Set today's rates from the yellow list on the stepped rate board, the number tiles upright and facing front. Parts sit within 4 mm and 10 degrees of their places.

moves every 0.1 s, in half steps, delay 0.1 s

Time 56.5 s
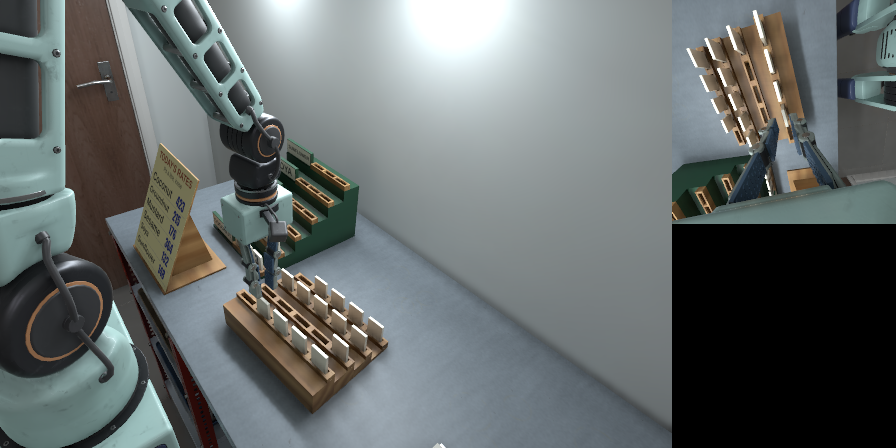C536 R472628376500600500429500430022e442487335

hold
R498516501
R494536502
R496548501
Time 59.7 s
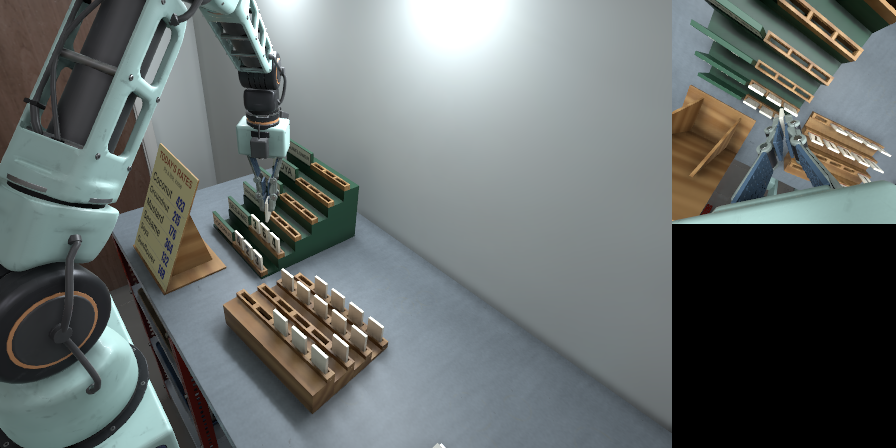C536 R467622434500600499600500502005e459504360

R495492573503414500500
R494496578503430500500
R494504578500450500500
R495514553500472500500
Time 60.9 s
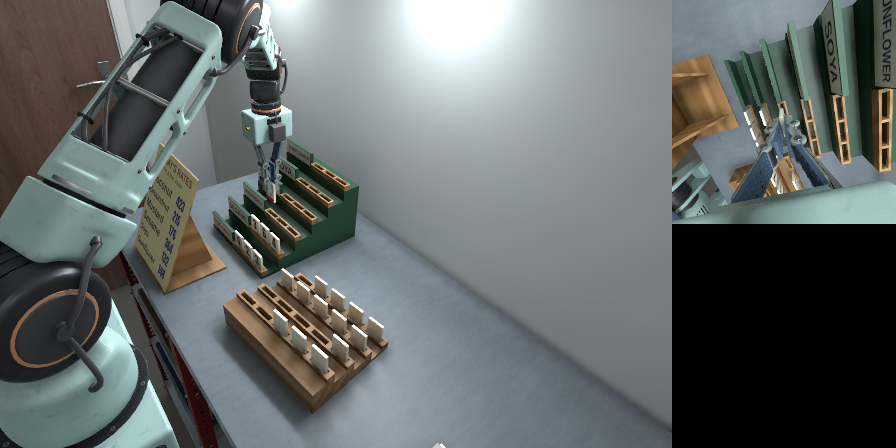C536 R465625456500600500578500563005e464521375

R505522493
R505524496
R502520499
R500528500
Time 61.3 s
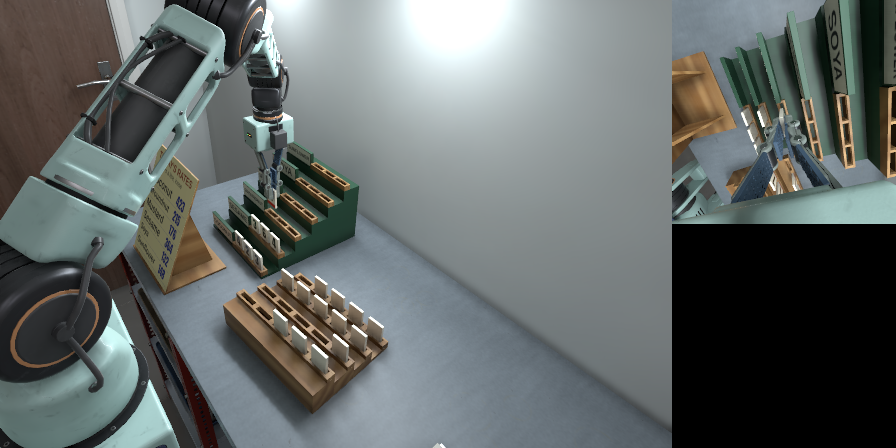C536 R466629455500600500578500563005e465522375

R500534500
R500534500
R500526500
R499520498
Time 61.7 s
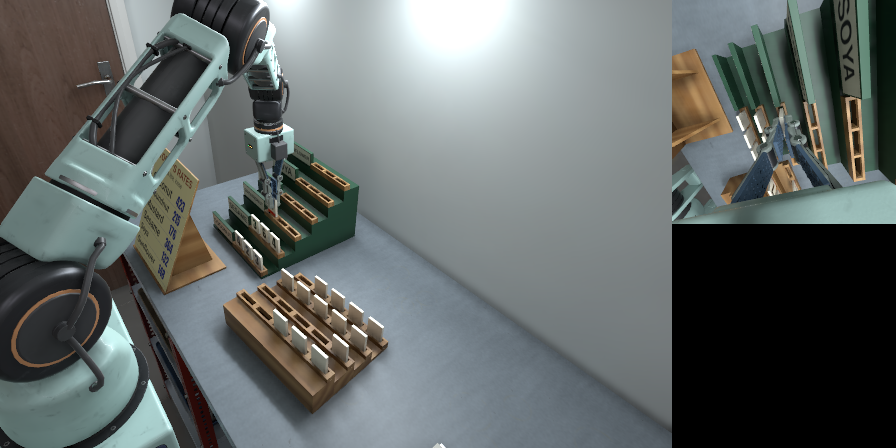C536 R466636455500600500578500563005e465525377

R500514500500500500516
R500506500
hold
hold
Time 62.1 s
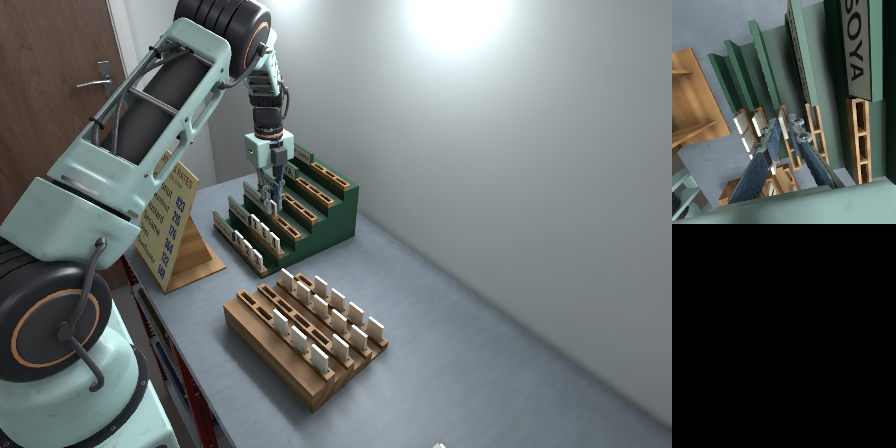C536 R466638455500600500578500563022e465526378

R500498500
R500488500
R502474499
R504452492500498500500
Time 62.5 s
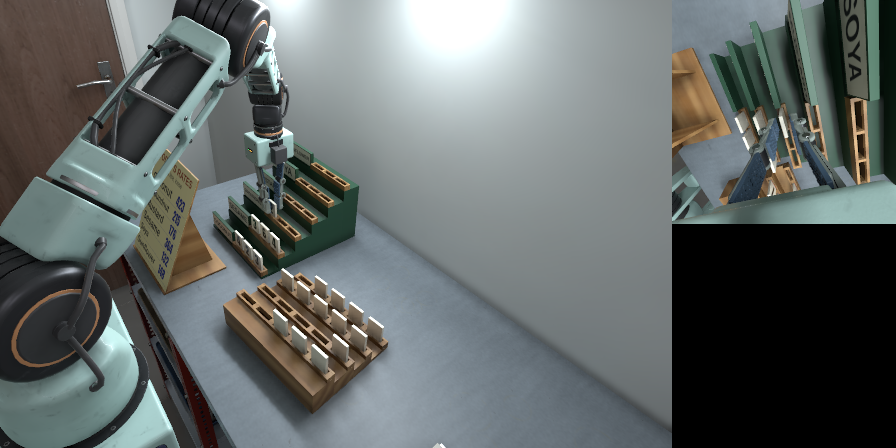C536 R466636455500600500578500563022e465525377

R508438478
R521446450500496500500
R531464421
R535484407498496501500
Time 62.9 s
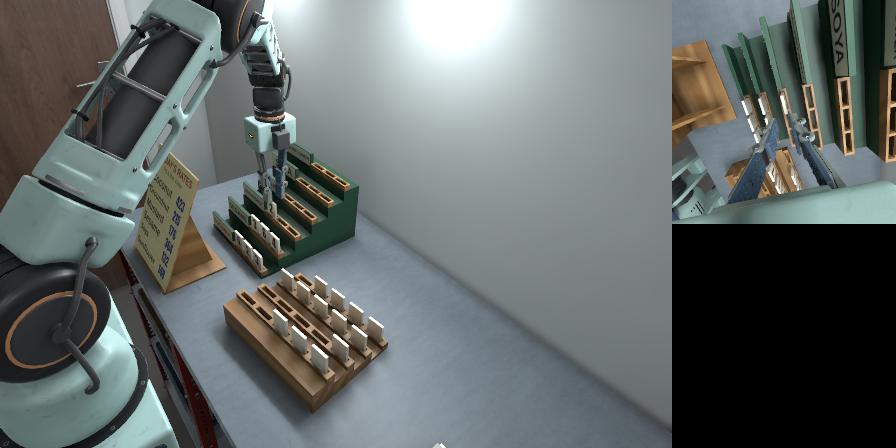C536 R470624444501600501577499564022e467513366

R535496407498496501500
R535504407498496501500
R535508404498496501500
R535512404498496501500
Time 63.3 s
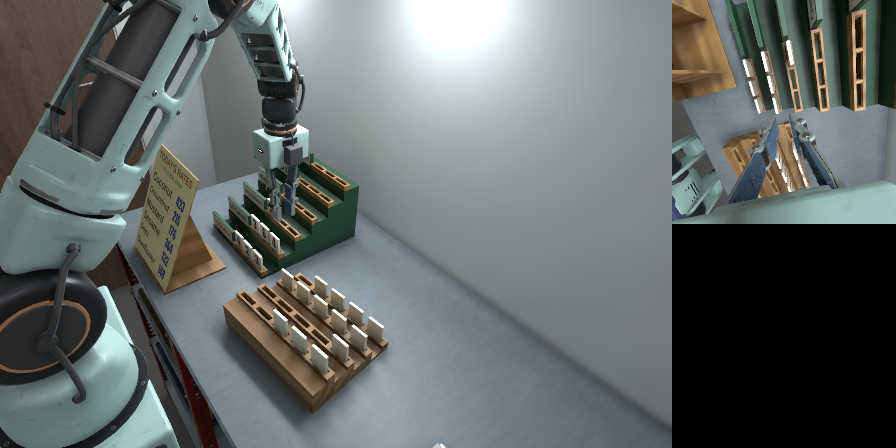C536 R478625424500600501574500567022e469504352

R537516406499496498500
R536520408499494498500
R533524411
R529528422498496501500
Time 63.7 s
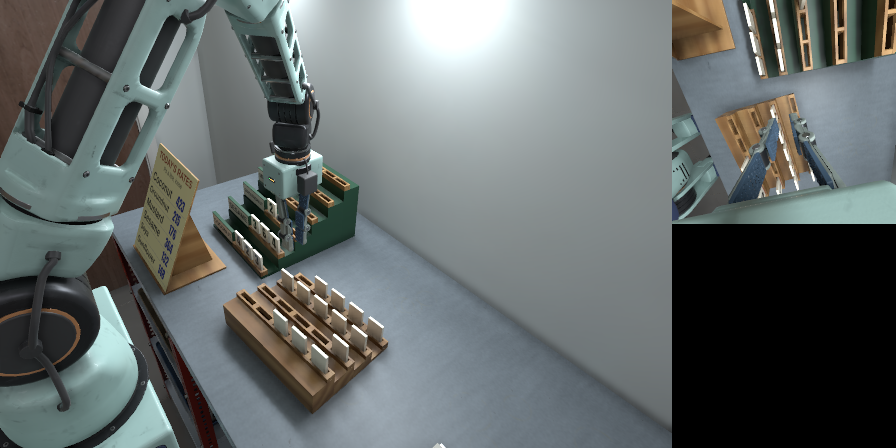C536 R485629403500600501572499569022e470499341

R524530434
R515528462
R506524488
R502518499
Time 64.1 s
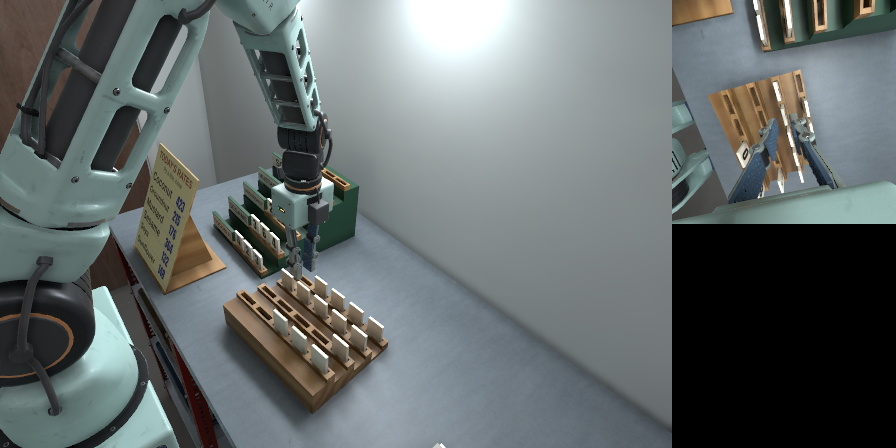C536 R489634394500600501571500570022e472498338

R500510500
hold
R500500500
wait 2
R502518499
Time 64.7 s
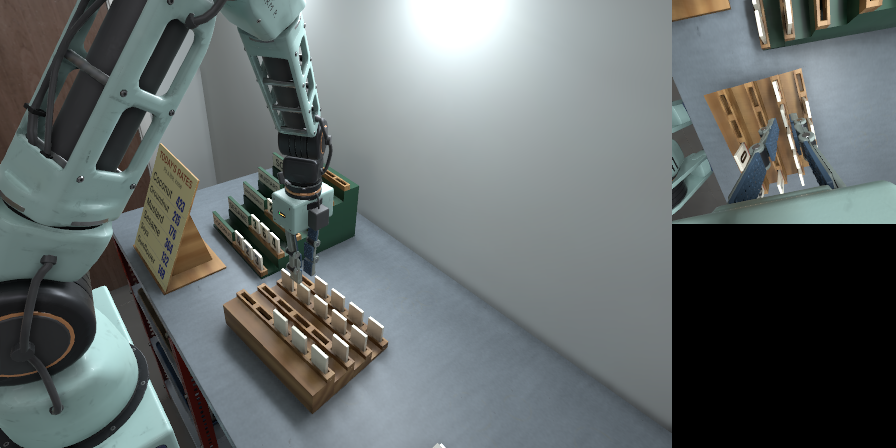C536 R489636394500600500571500570022e473499339

R503536497
R503548497
R502550499
R499538498
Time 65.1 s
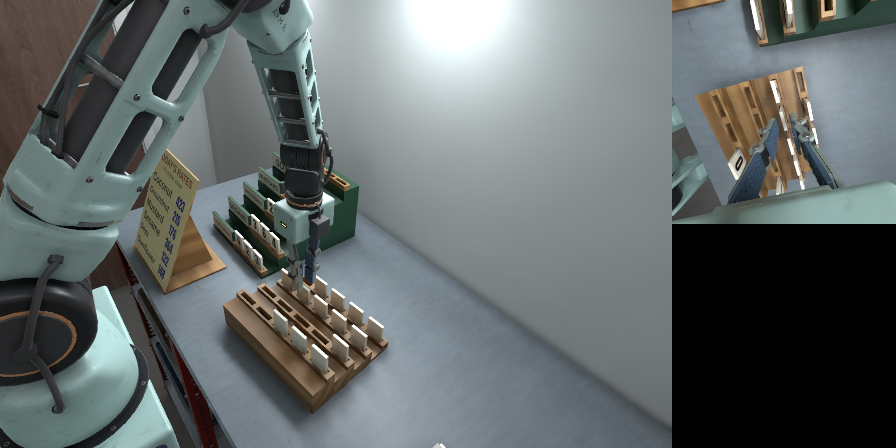C536 R489643394500600500571500570022e476503343

R500522500500500500478
hold
R500502500
hold
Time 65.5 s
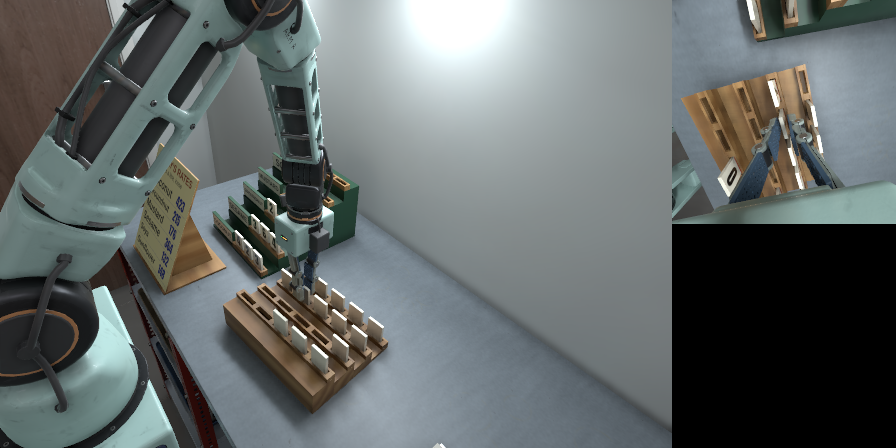C536 R489649393500600500571500570006e478506346

hold
hold
R500498500
R500486500
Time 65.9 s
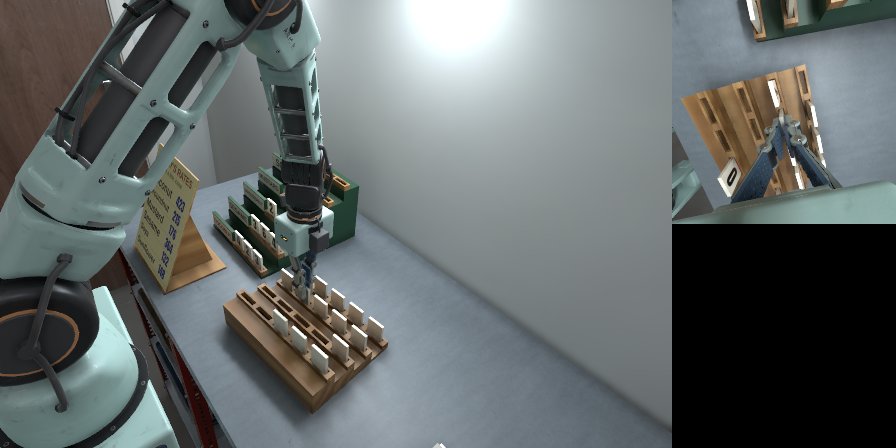C536 R489649393500600500571500570005e478506346

R500470500500502500500
R498444504500518500500
R496424511500538500500
R494424521499562498500
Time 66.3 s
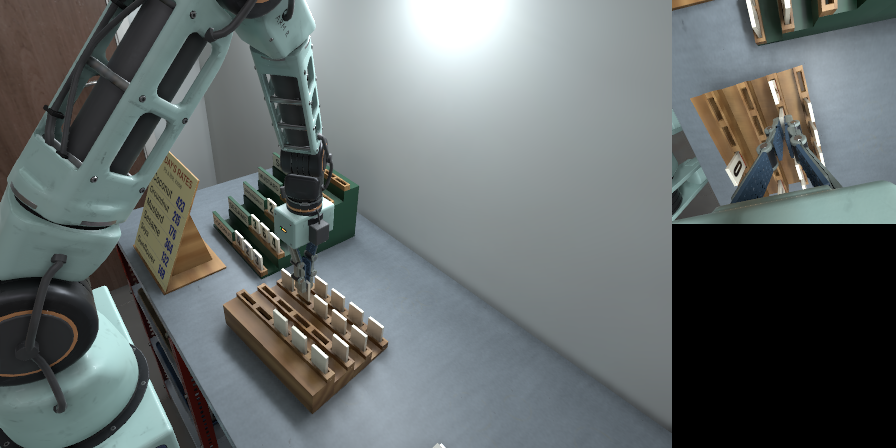C536 R489640394500600500578500563005e472500341

R492440528498582501500
R491454536498592501500
R489460540500596500500
R486466543500592500500e475496517
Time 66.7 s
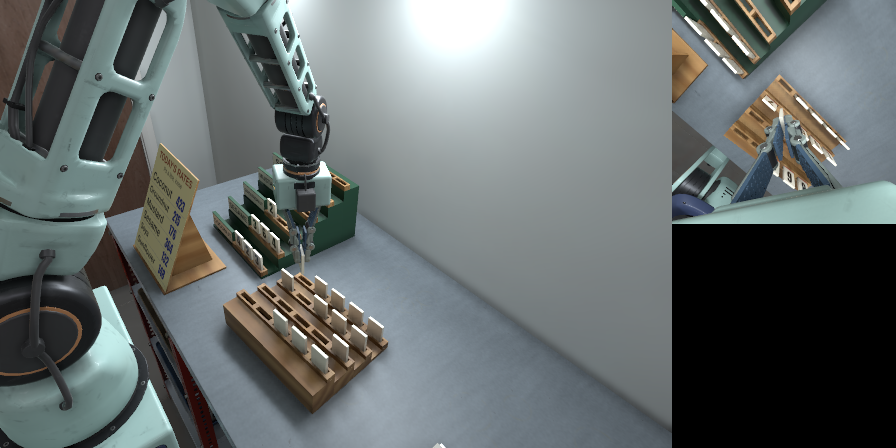C536 R488628400500600500599500515005e465496341

R485470545500592500500
R488476549498594501500
R485482551500594500500
R483484552499594498500
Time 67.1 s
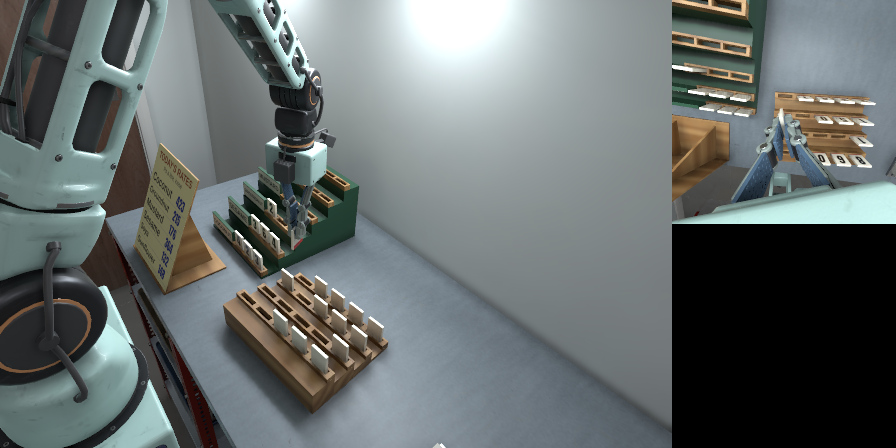C536 R485621410500600500585500447005e460496346

R485486554499596498500
R485490554500594500500
R485494554502592499500
R483496555502594499500
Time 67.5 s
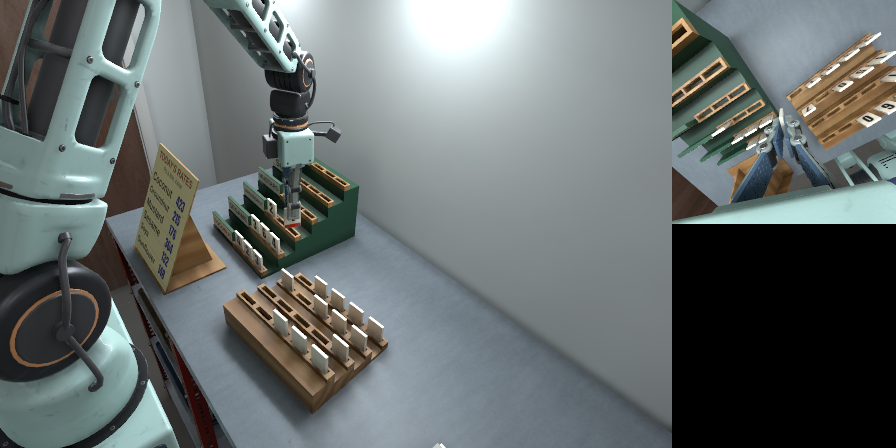C536 R481618423500600499521499402005e453499357

R483498555502594499500
R483502555500594500500
R483506558500592500500
R481514565500580500500
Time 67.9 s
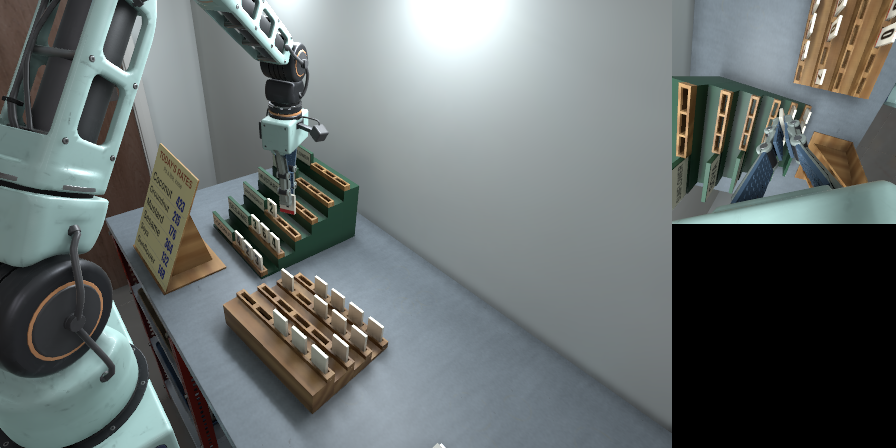C536 R477618435500600500452499412005e448505366

R481520565502564499500
R487526544502538499500
R494526518
R500518503
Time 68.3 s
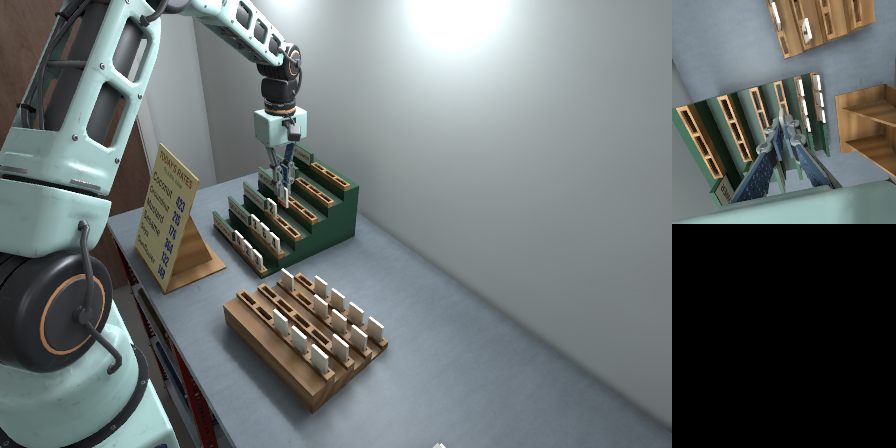C536 R473622446500600500422500437005e445512374

R500510500
R500506500500500500500
hold
R500502500
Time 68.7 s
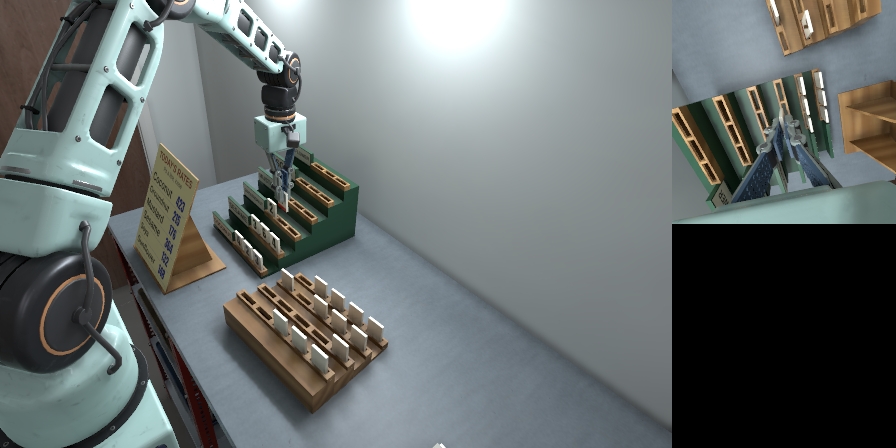C536 R474625446500600500422500437005e445513375

hold
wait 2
R496508498
R492518499
R493524501
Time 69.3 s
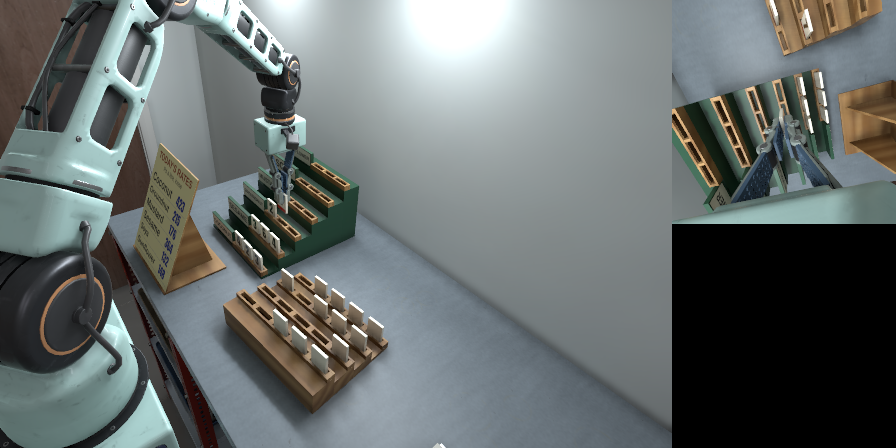C536 R473627446500600500422500437005e445513375

R498524501
R502528499
R502534499
R500532500
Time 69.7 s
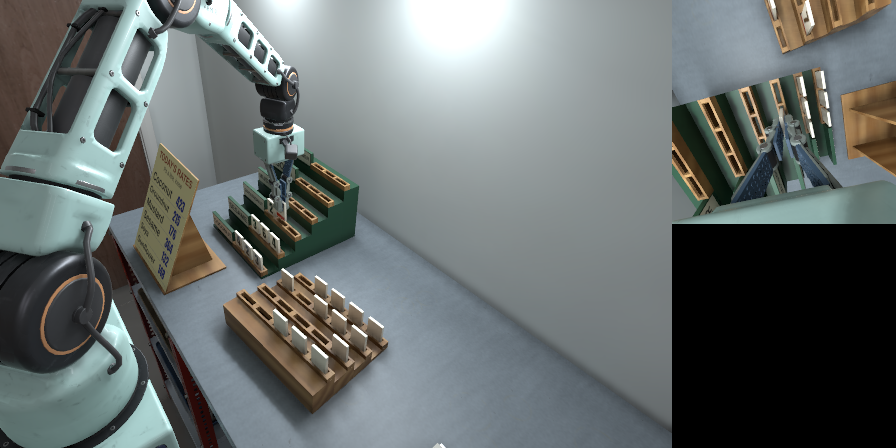C536 R473633446500600500422500437005e446516377

R500526500
R500520500
R500514500500500500516
hold
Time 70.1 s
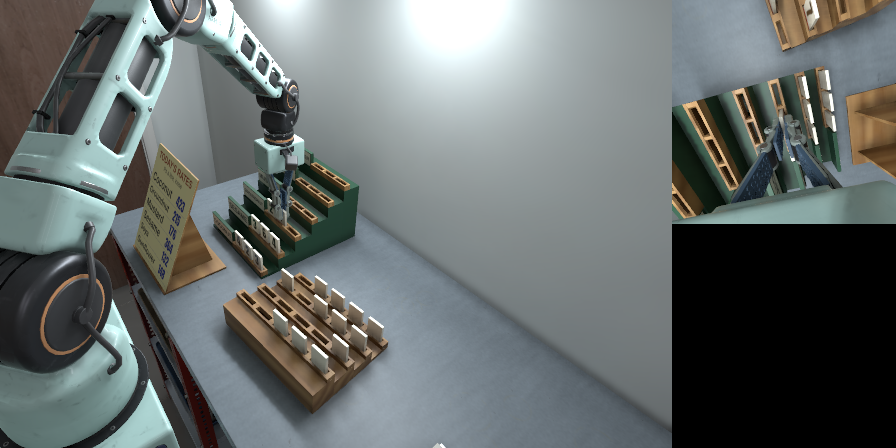C536 R472637446500600500422500437008e446518379

hold
hold
R500498500
R500488500
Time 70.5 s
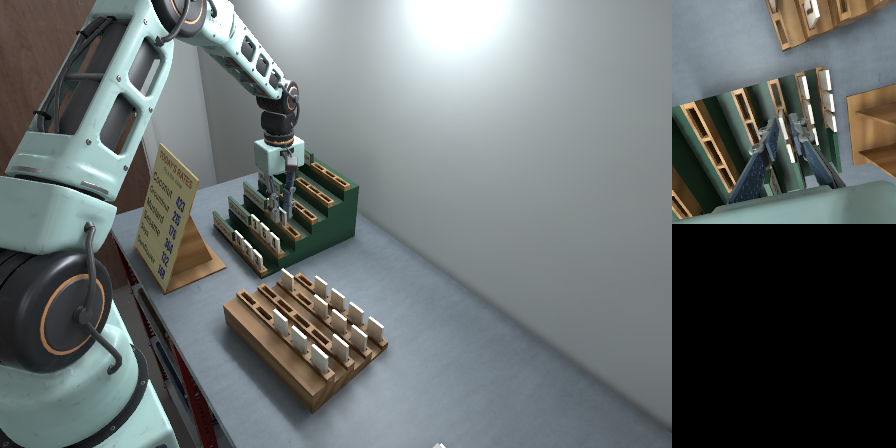C536 R472637446500600500422500437022e446518379

R502474499
R507452489
R513438474
R525446446500498500500
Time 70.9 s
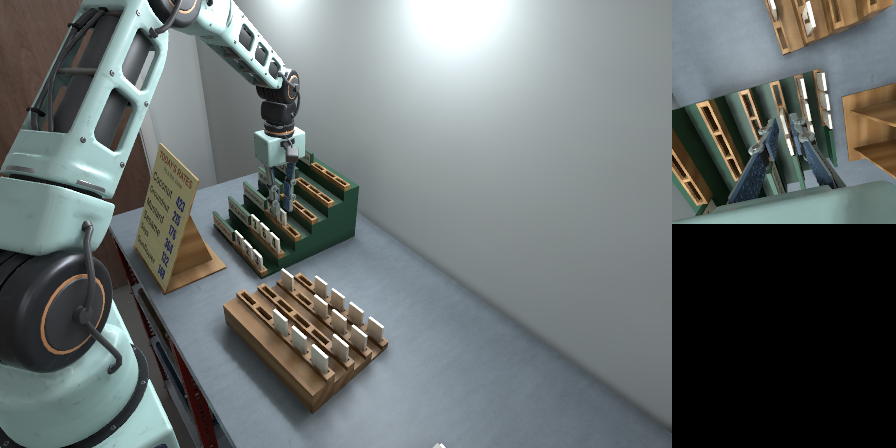C536 R473630445500600500422500437022e446515377

R539468422500496500500
R548484410500496500500
R546494408498496501500
R545500409498496501500
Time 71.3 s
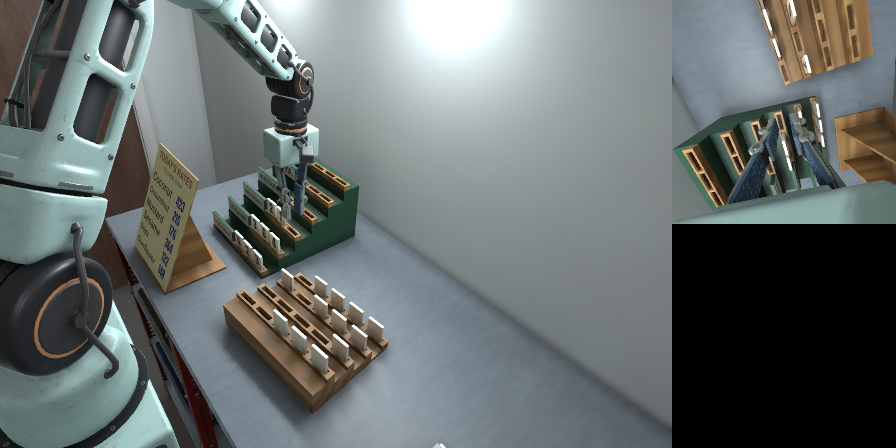C536 R483623425500600501424500435022e448502362

R546504408498496501500
R548508407e525478454
R548510407499496498500
R546514408
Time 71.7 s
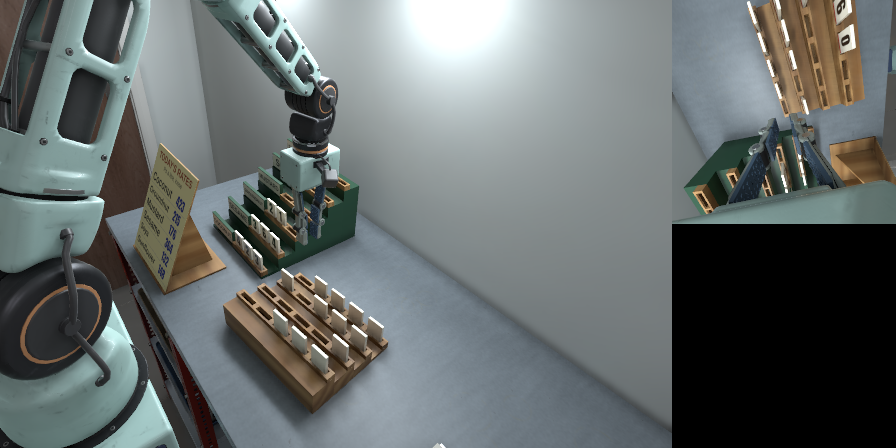C536 R492625407500600501426500433022e452498355

R546516411497496500500
R546518411498496501500
R546522411500496500500
R540526419
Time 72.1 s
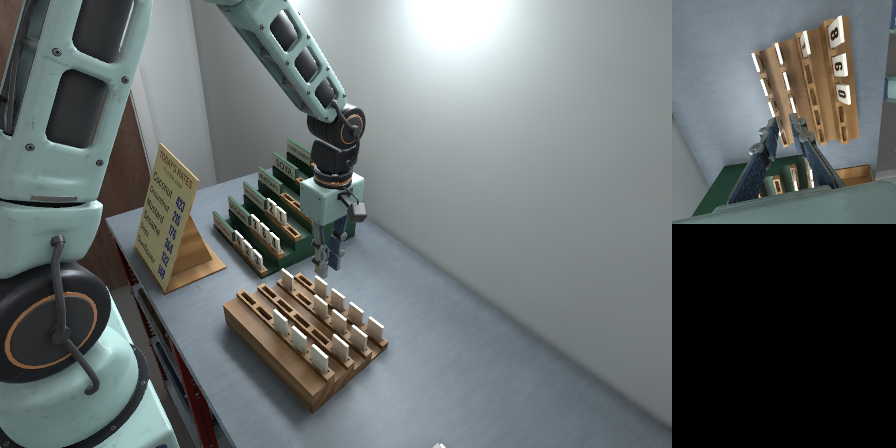C536 R504629384500600501428500430022e459495345

R532528435499498498500
R520528461
R509524485
R500516497
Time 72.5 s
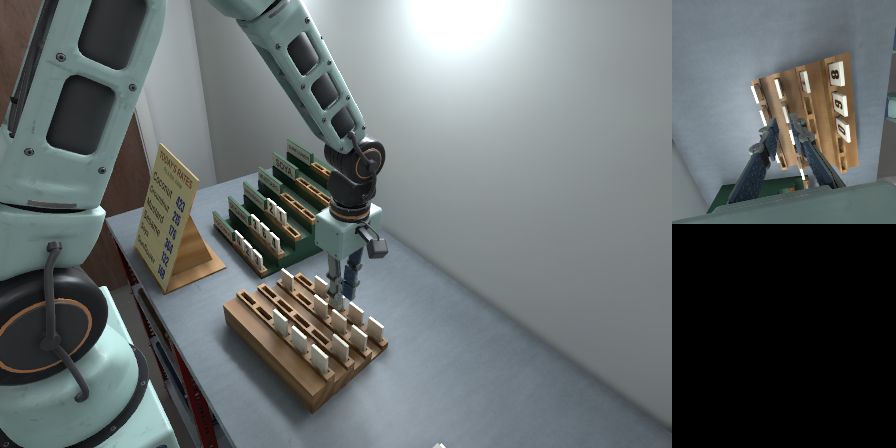C536 R508635375500600500429500430022e463496344

R500508500
R500504500
hold
hold
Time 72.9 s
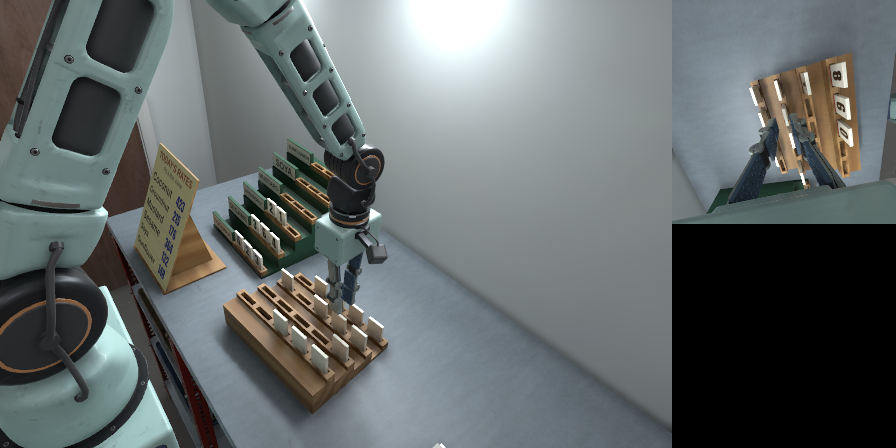C536 R508636375500600500429500430022e464497344

R496516498
R493536498
R494548499
R498550501
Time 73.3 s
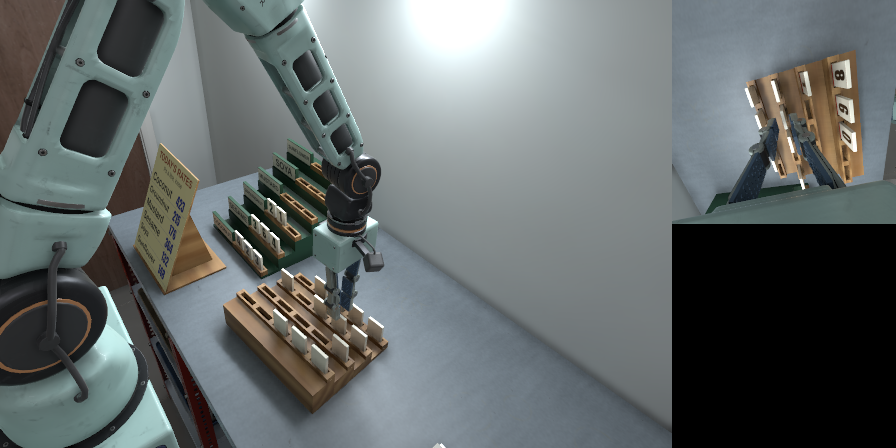C536 R507643375500600500429500430022e467500348

R500538500
R500522500500500500478
R500508500
hold
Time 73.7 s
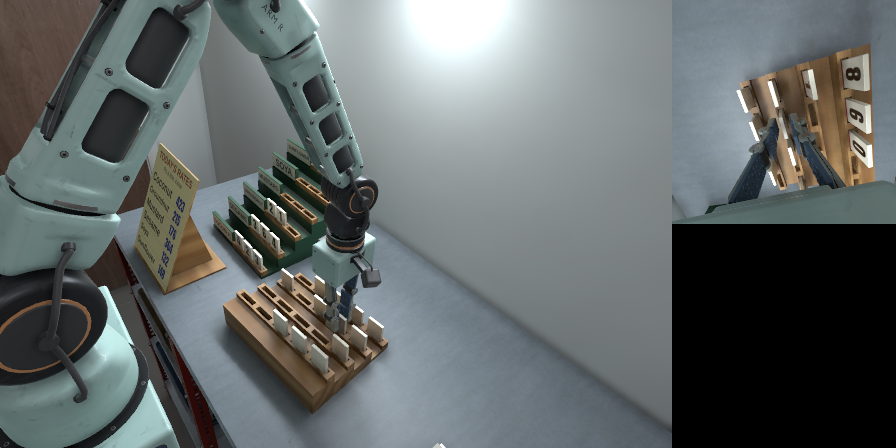C536 R507649375500600500429500430016e470503350

hold
hold
hold
R500498500
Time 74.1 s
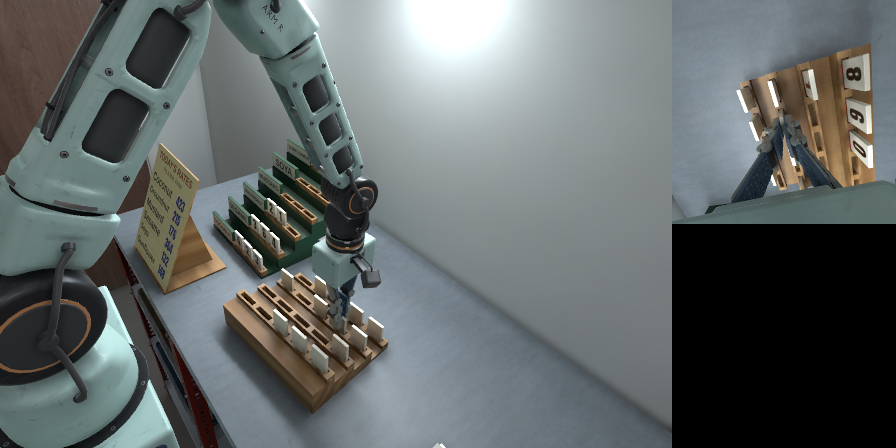C536 R507649375500600500429500430005e470503350

R500488500
R500470500500498500500
R497444505500488500500
R493424513500474500500
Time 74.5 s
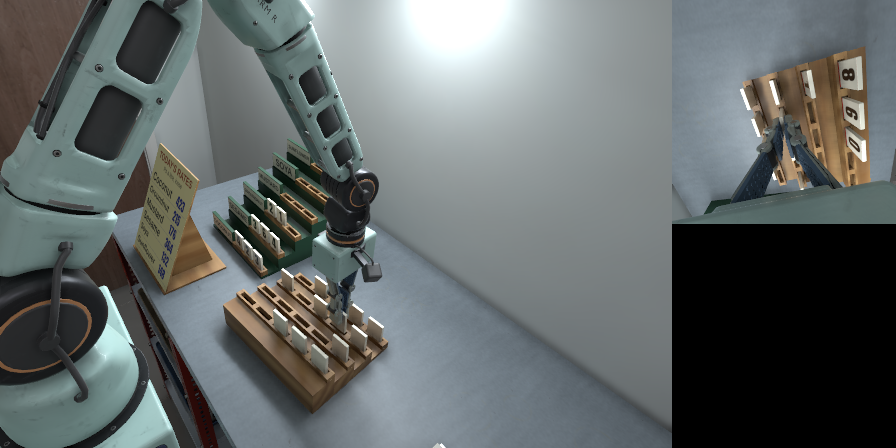C536 R507642375500600500432500427005e466499347

R489422527498448501500
R483432540500422503500
R480448548500412503500
R477456555500408500500
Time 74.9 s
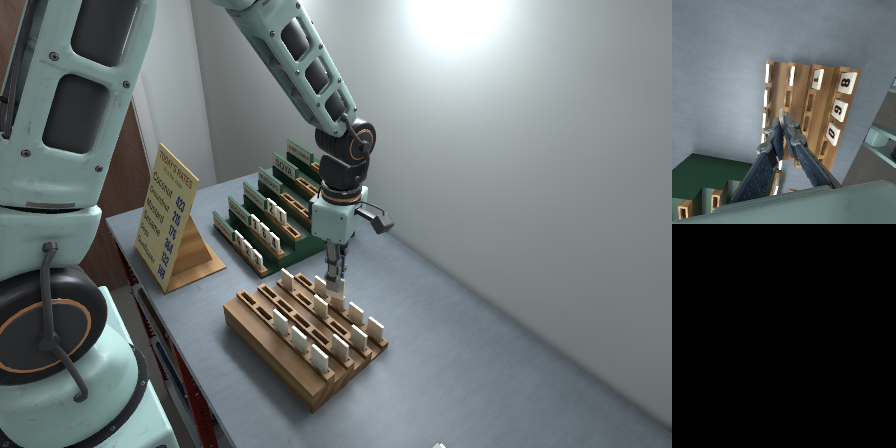C536 R504627383500600500477500403005e460494341

R474468557500410500500
R474474560501410502500
R474478560501410502500
R474482560501410502500
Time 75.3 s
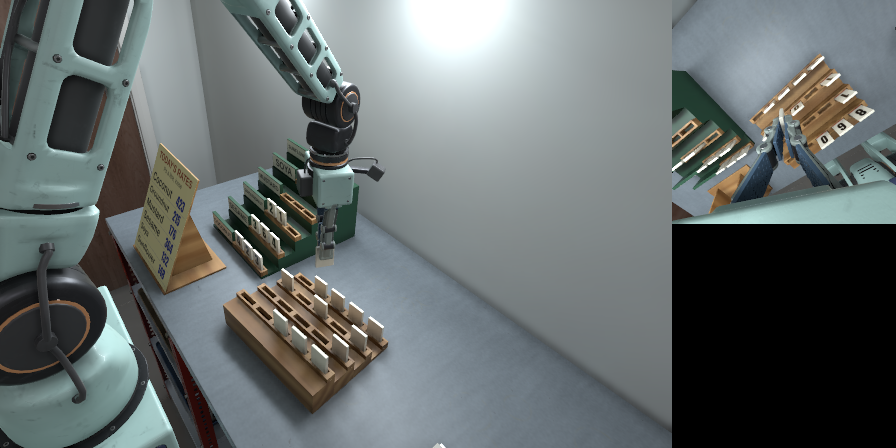C536 R498620396500600499545499410005e460494341

R474486563501408502500
R472490564501408502500
R471492562503410500500
R471494565503408500500
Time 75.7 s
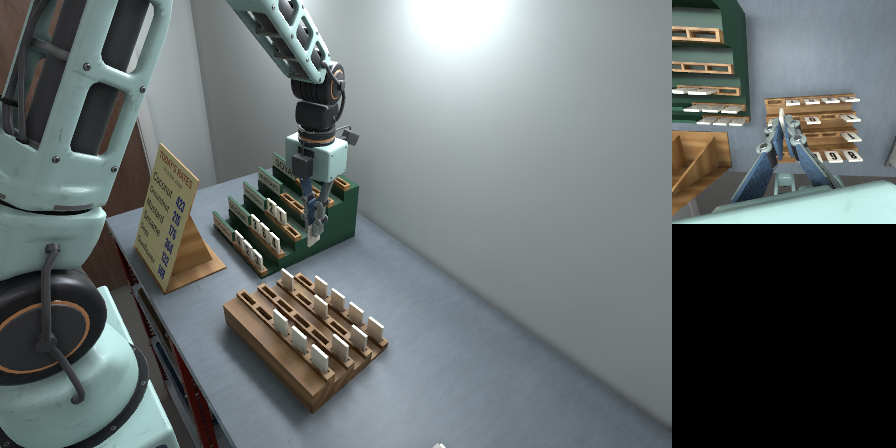C536 R492618410500600500592500460005e463497345

R472496564502412499500e526524523
R472500564500412500500e527526527
R472502567501410502500
R469506569501412502500
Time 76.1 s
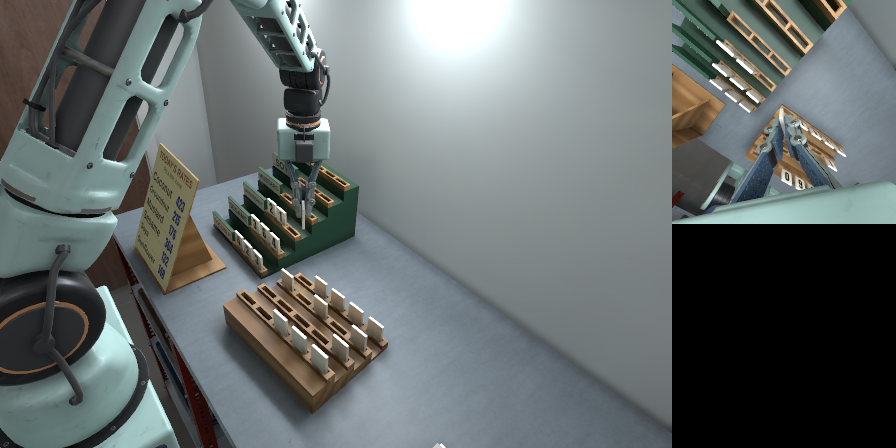C536 R486617424500600499596500527005e468503351

R467514571503428500500
R470522568503450500500
R480526545502474499500
R491524518500492500500
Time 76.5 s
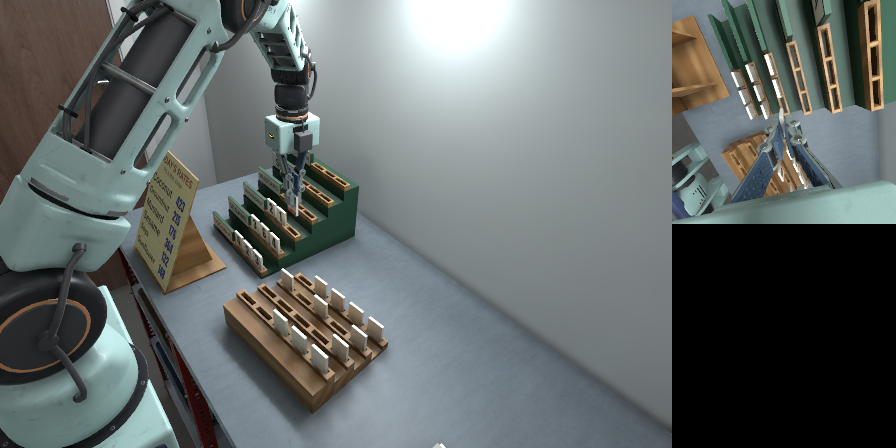C536 R480621437500600500579500562005e470509359

R498516501
R502510499
R500506500
R500504500
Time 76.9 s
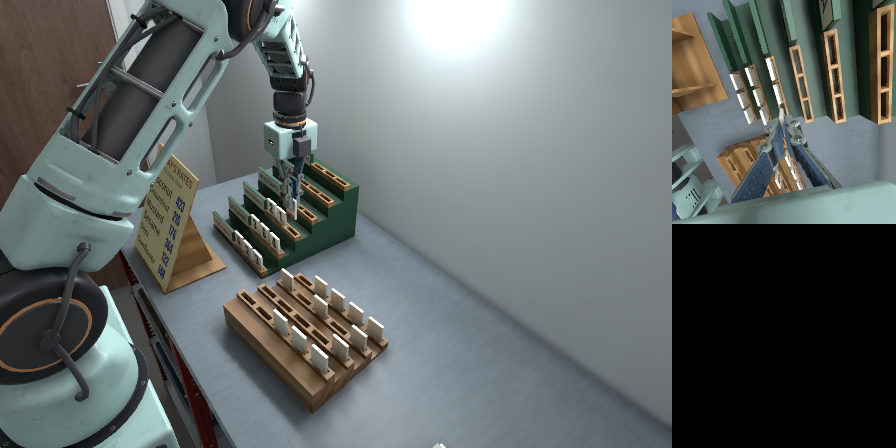C536 R480624438500600500578500563005e471512362

hold
hold
hold
R500518497
R502536496
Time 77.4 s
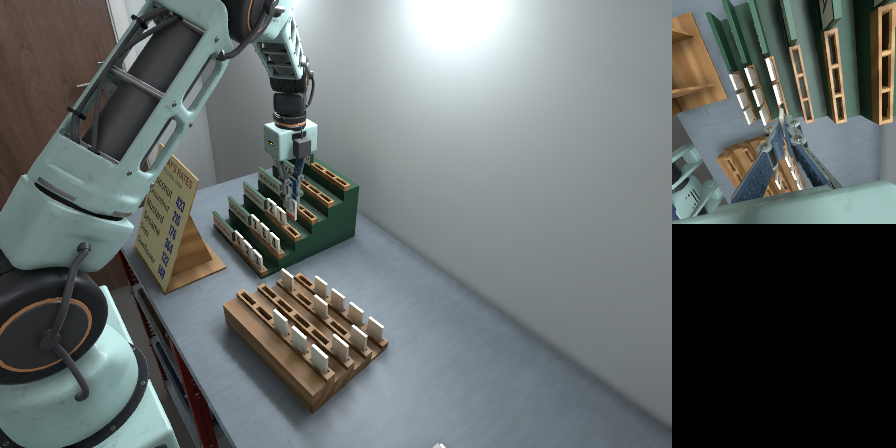C536 R480625438500600500578500563005e471512362

R502544496
R500540500
R500532500502500499500
R500526500
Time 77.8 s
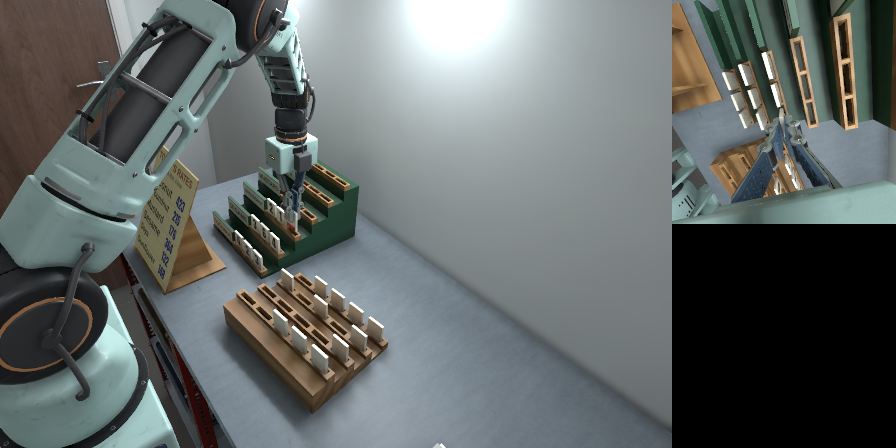C536 R480634438500600500578500563005e473516365

R500518500
R500514500500500500516
hold
hold
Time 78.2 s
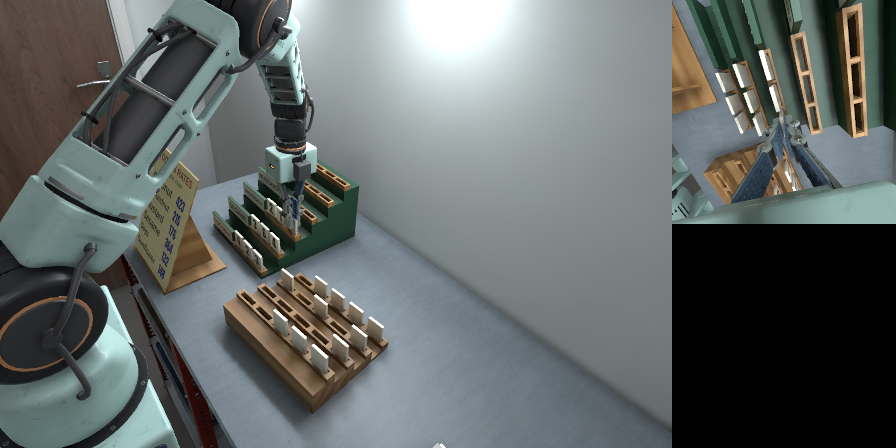C536 R480638438500600500578500563006e473517366

hold
R500498500
R500488500
R502474499
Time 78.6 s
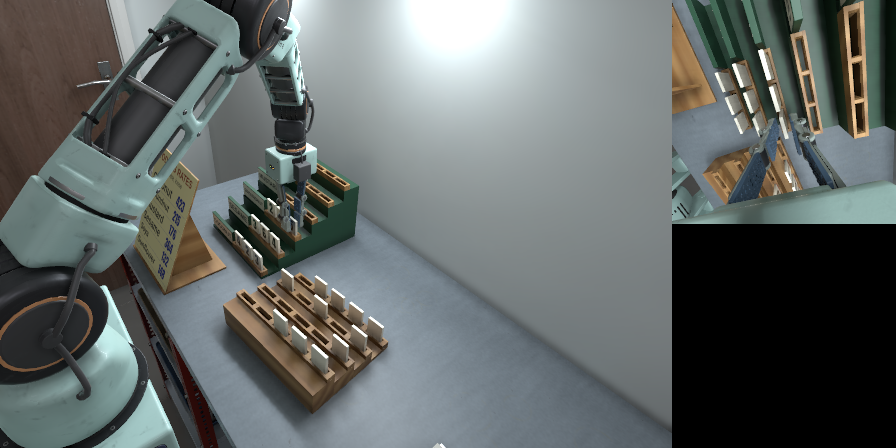C536 R480637437500600500578500563022e473517366

R503452495
R507438484500498500500
R522450454500494500500
R539474427500494500500
